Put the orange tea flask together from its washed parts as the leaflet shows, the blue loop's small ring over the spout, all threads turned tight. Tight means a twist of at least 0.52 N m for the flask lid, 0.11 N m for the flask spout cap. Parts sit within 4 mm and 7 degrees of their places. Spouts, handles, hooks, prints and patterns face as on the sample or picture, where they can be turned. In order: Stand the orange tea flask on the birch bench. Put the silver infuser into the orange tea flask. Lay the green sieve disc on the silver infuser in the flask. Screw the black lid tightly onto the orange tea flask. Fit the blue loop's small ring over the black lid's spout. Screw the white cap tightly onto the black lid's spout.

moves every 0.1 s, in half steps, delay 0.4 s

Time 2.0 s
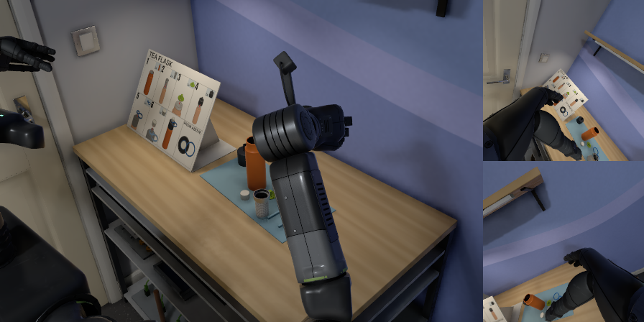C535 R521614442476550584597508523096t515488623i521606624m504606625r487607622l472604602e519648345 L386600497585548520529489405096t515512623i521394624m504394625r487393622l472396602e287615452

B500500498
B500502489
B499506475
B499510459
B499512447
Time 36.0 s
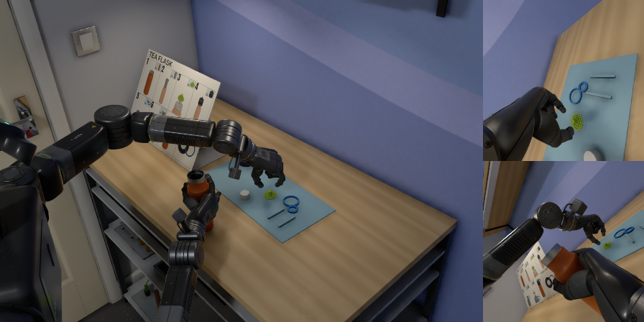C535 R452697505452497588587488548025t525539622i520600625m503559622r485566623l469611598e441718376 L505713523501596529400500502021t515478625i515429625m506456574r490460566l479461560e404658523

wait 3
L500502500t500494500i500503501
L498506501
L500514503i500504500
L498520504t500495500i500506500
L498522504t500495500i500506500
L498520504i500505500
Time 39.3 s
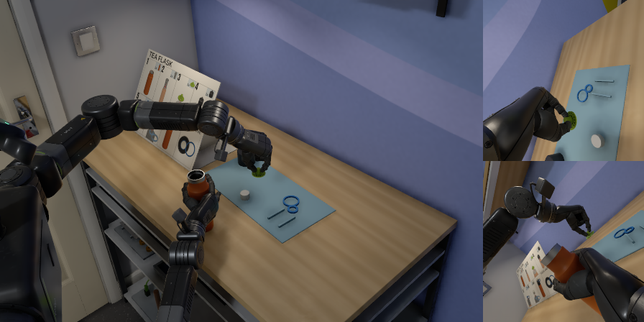C535 R452697505452497588587488548025t525539622i520600625m503559622r485566623l469611598e442718376 L494693519501596529400501502001t515465624i516443626m506455566r490458558l478459553e393650527

L413440445
L413446445
L412454444
L428480455
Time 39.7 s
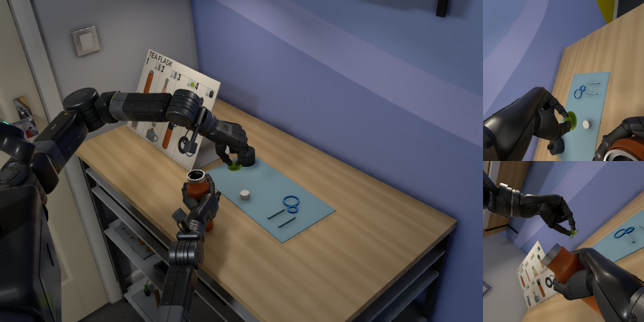C535 R452697505452497588587488548025t525539622i520600625m503559622r485566623l469611598e442718376 L478680509501596529400501502000t515465624i516444625m507455563r490457556l478458552e383647530

L459514473e470500500
L489528488
L500518497t502491497i502510496r500500499l500500499
L503506498498500501500t501494498i501506498l501500500
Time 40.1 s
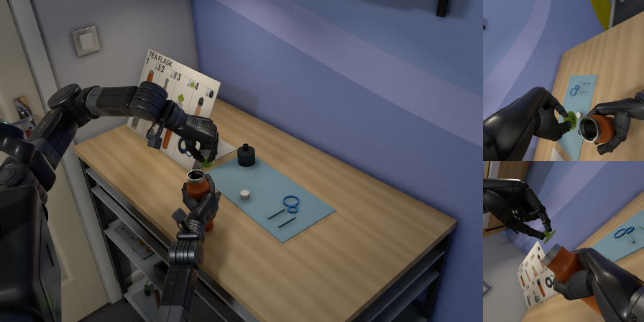C535 R452697505452497588587488548025t525539622i520600625m503559622r485566623l469611598e442718376 L461671499502596529400501502000t515464624i516444626m507455563r490457556l478458551e375645530

L500500497m500500501r500500501
Ll501501501
Lm500500502r500501502
hold
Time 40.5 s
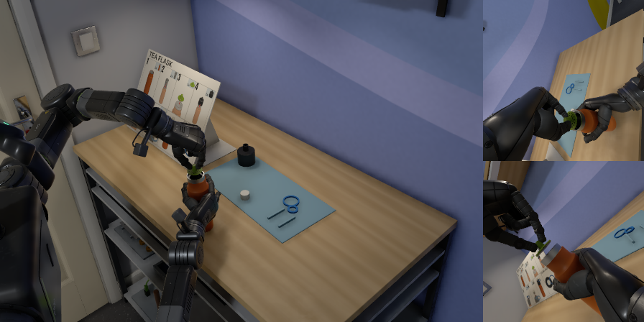C535 R452697505452497588587488548025t525539622i520600625m503559622r485566623l469611598e442718376 L458674497501596529400500502001t515465624i516443625m507455563r490457556l478458551e373645530

hold
hold
hold
L502498499
hold
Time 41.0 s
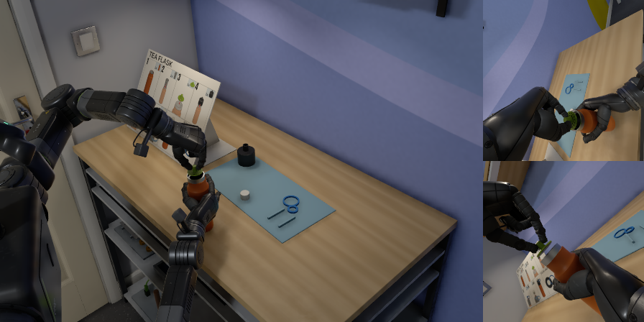C535 R452697505452497588587488548025t525539622i520600625m503559622r485566623l469611598e442718376 L458675497501596529400500502001t515465624i516443626m507455565r490458558l478459552e373645530

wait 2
L499500496504500499500
L501500494509500498500
L501502492512500499500
L501504492510500500500
L500508493508500501500
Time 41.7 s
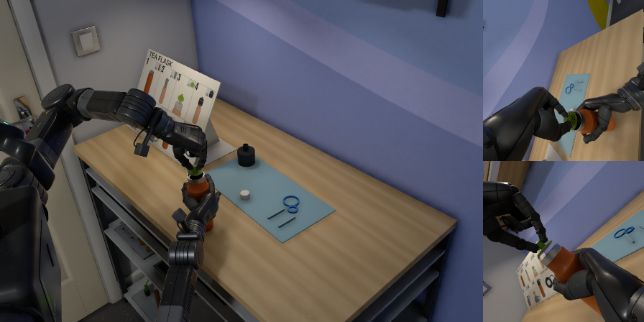C535 R452697505452497588587488548025t525539622i520600625m503559622r485566623l469611598e442718376 L458675497501596529400500502001t515465624i516443626m507455565r490458558l478459552e373645530

L499508496
L499510498
L500510500
L499510498
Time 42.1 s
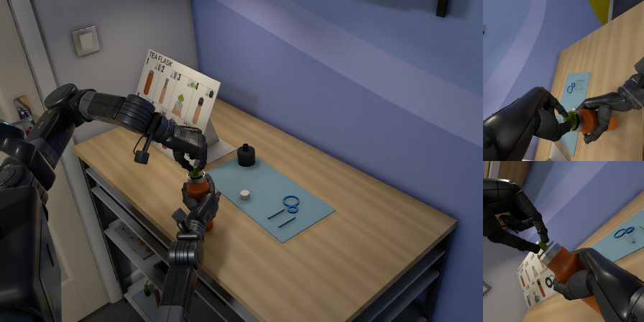C535 R452697505452497588587488548025t525539622i520600625m503559622r485566623l469611598e442718376 L458676496501593536400500502001t515465624i516443626m507455565r490458558l478459552e375645530

L500510497
L500506497
hold
Lt502494498i501507497l500500501
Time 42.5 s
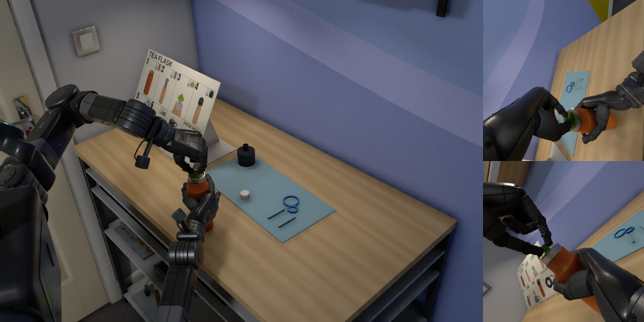C535 R452697505452497588587488548025t525539622i520600625m503559622r485566623l469611598e442718376 L458678496501593536400500502001t515465624i516443626m507455565r490458558l478459552e375646530

Lt502494499i501507498
hold
Lt501495499i501505499
Lt500498499i500502499
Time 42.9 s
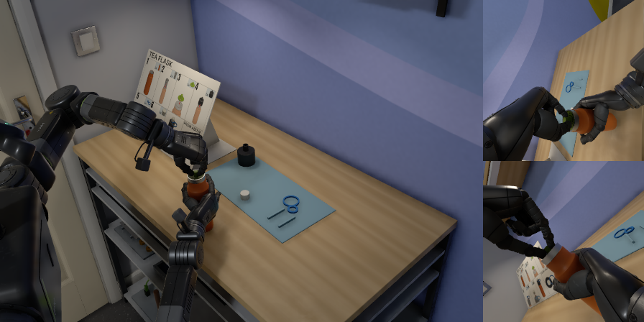C535 R452697505452497588587488548025t525539622i520600625m503559622r485566623l469611598e442718376 L458679496501593536400500502001t515465624i516443625m507455565r490458558l478459552e375646530

L499500498500502500500t500501500i500500499
Lt500501500i500499500
L499498498t500502500i500498500
L502488499t500503500i500497500
L500474497t500506500i499493500m500500501r500500501
L500458497t500509500i499490500m500501505r500502503l500500502
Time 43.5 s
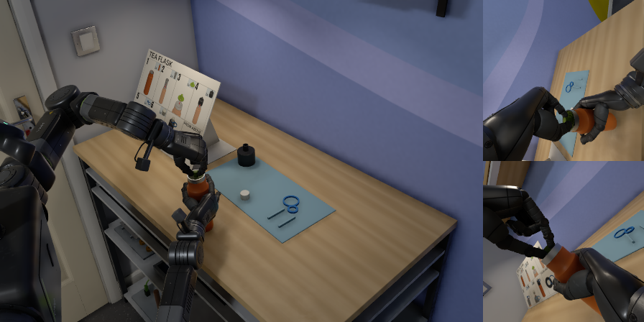C535 R452697505452497588587488548025t525539622i520600625m503559622r485566623l469611598e441718376 L458679496501593536400500503002t516466624i516442625m507455565r490458558l478459553e375646530

L500450497m500500504r500503504l501503503
L500452497i500495500m500499504r500502504l501502503
L500464497i500498500m500501504l501501503
L500478497m500501504r500500502l500500502
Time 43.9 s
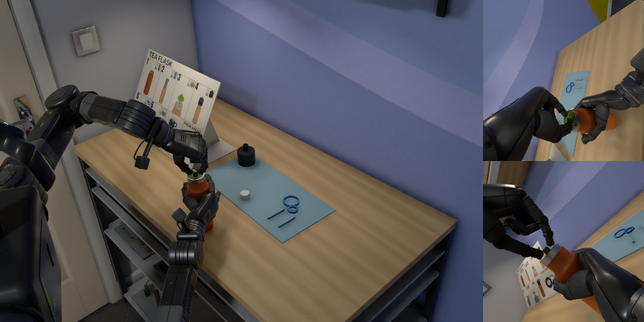C535 R452697505452497588587488548025t525539622i520600625m503559622r485566623l469611598e442718376 L458676496501593536400500503009t516470624i516437625m507455566r490458559l478459553e375645530

Lr500500502l500500502
Lm499500502l500500502
Lr500499502
hold
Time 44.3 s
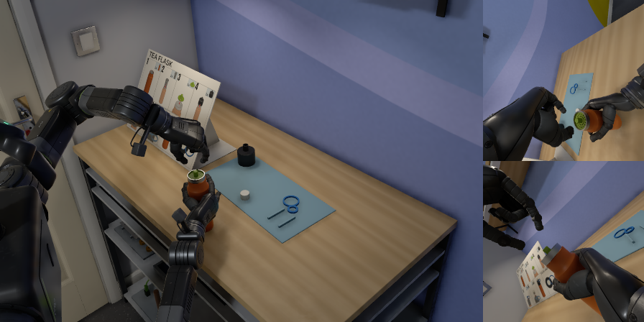C535 R452697505452497588587488548025t525539622i520600625m503559622r485566623l469611598e442718376 L458668496501593536400500503018t515476624i515431625m507456572r490461563l479461557e377643530

Lt500501500i500498500m500500501
Lt499508502i501489502m500499511
Lt499521502i501478502m499487534
Lt500530499i506472499m499457547
L499498498t501527497i505478497m499443537
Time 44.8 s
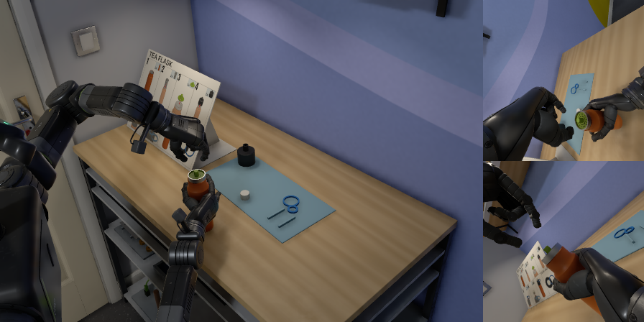C535 R452697505452497588587488548025t525539622i520600625m503559622r485566623l469611598e442718376 L458668496501593536400500503018t515476624i515430625m506456574r490460566l479461559e377643530

Li506486497m501457516
Lt500507498m502475501
Lm501489499
Li501499500
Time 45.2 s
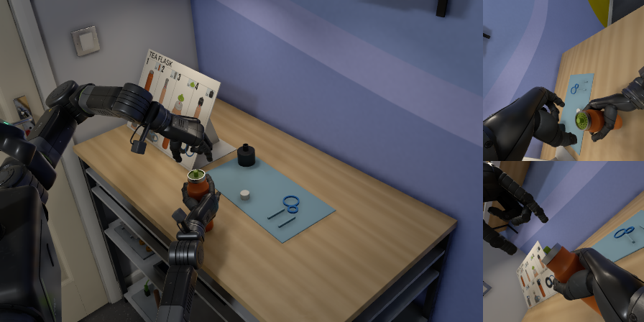C535 R452697505452497588587488548025t525539622i520600625m503559622r485566623l469611598e442718376 L458668496501593536400500503068t515501626i519404627m505431618r490460566l479461559e377643530

hold
hold
hold
L507504512499494498500t500491501i500504501m500506500
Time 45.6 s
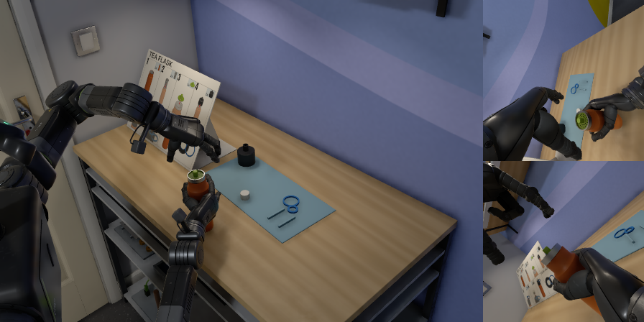C535 R452697505452497588587488548025t525539622i520600625m503559622r485566623l469611598e442718376 L458668496501593536400500503096t515512623i523395624m506395625r490460566l479461559e377643530

L514510532496486498500t500490501i500510501m500511500
L525518559492476496500t500491501i500512501m500512500
L531524577491468494500t500495500i500505500m500506500
L537526588490464493500t500497501i500499500
L538528589490462493500t500492501i500501501m500503501r500500499e497508502
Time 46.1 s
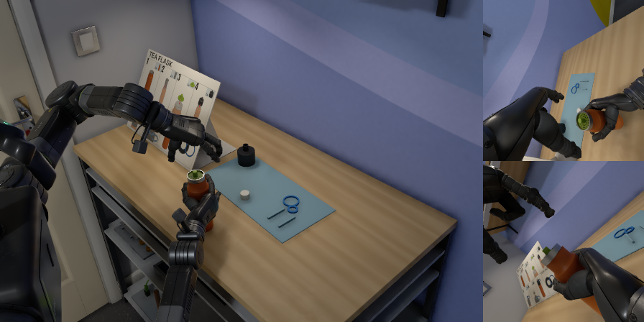C535 R452697505452497588587488548025t525539622i520600625m503559622r485566623l469611598e442718376 L459669499500594535400501499091t515505624i524399625m506399625r490460566l479461559e376644530

L536528591490462493500t500499500i500502500m500501500r500500501
L536526591490462493500r500500501
L538526589488464491500
L538528589488464491500
